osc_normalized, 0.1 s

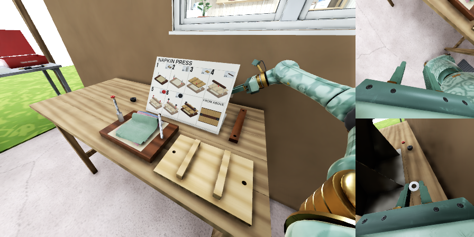R 565 -629 117, 76 30 -57, 37 -93 0, 23. L 449 190 210, 17 0 -99, -63 -77 -11, 45. Base. Head -34 36. Camera 236 -50 366, 67 -46 -58, -57 -82 0

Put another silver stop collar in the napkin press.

[-0.099, -0.003, 0.021, -0.001, -0.001, -0.013, 0.99, 0.000, 0.000, 0.000, 0.000, 0.000, 0.000, 0.18, 0.000, 0.000, 0.000, 0.000, 0.000]
